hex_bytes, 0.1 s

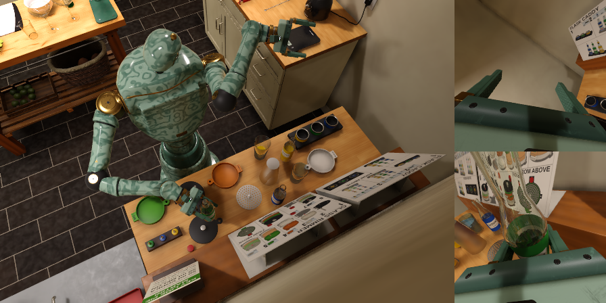R -71 1236 318, 86 35 -38, -41 0 -91, 57. L 303 825 874, 99 6 -16, -11 94 -34, 110. Base. Camera 1444, 0 90 44, 100 0 0

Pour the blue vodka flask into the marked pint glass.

80080080080080080092F91E85B86A7FD83C9A3000800800800
